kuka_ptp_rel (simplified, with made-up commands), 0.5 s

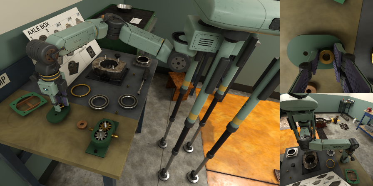R joints 14 105 -91 84 -75 91 77, 729 279 48, 1 0 -100, -12 -99 0, 26. Torso joints 618. Base. Camera 404 727 573, 0 -74 -67, -99 -8 10

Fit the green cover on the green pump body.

PTP_REL {A1 6.46, A2 3.36, A3 8.14, A4 13.89, A5 -6.92, A6 -5.83, A7 -29.15}
GRIP(15.2)
